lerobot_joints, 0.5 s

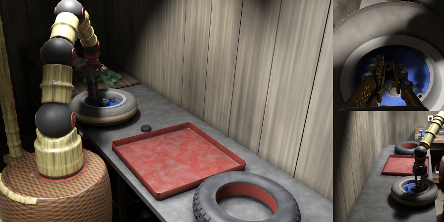R joints -39 29 24 74 0 54 -58, 558 419 111, 0 0 -100, 99 11 0, 16. Torso joints 250. Base. Camera -600 -960 849, 72 55 -42, 62 -78 3
{"j1.pos": -38.5, "j2.pos": 28.6, "j3.pos": 23.5, "j4.pos": 74.0, "j5.pos": -0.1, "j6.pos": 53.6, "j7.pos": -58.0, "grip.pos": 12, "t1.pos": 250.3, "forward.pos": 0.0, "left.pos": 0.0, "turn_left.pos": 0.0}

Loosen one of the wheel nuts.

{"j1.pos": -38.6, "j2.pos": 28.5, "j3.pos": 23.6, "j4.pos": 73.9, "j5.pos": -0.2, "j6.pos": 53.6, "j7.pos": -124.6, "grip.pos": 0, "t1.pos": 250.3, "forward.pos": 0.0, "left.pos": 0.1, "turn_left.pos": 0.0}
